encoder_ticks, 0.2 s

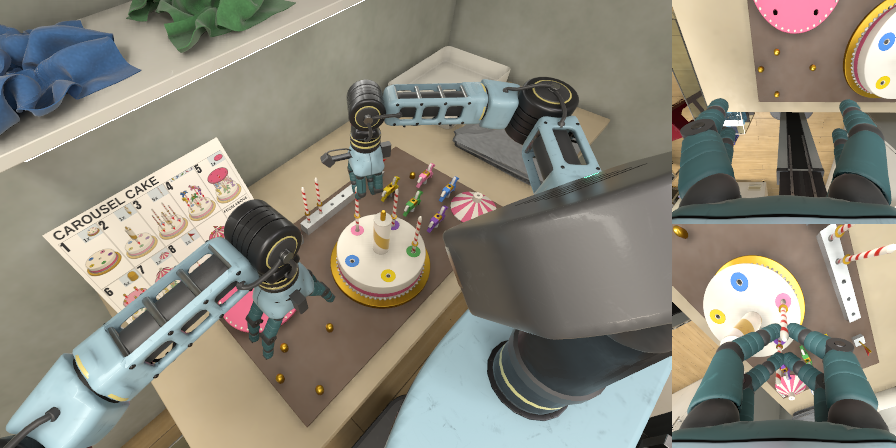R joints 98 56 -92 104 -85 94 -102, 474 -240 1075, 1 -1 -100, 87 -50 1, 2, tips 18 -9 131, 19 10 131, -19 5 130, -19 -6 130. L joints 103 37 -85 124 -74 95 -2, 340 76 1119, 0 0 -100, 0 -100 0, 112, tips 19 66 131, 19 -66 131, -19 -66 131, -19 66 131. Torso joints 761. Base. Camera 97 168 1664, 47 -39 -79, -69 -72 -6
3167,2680,1002,3231,1078,3113,890,2,18,-9,131,19,10,131,-19,5,130,-19,-6,130,3220,2467,1086,3456,1206,3130,2027,112,19,66,131,19,-66,131,-19,-66,131,-19,66,131,761,0,0,2048

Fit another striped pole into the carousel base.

3159,2680,999,3233,1072,3104,891,0,18,1,127,19,-7,122,-19,-9,123,-19,8,123,3220,2467,1086,3456,1206,3130,2027,112,19,66,131,19,-66,131,-19,-66,131,-19,66,131,761,0,0,2048
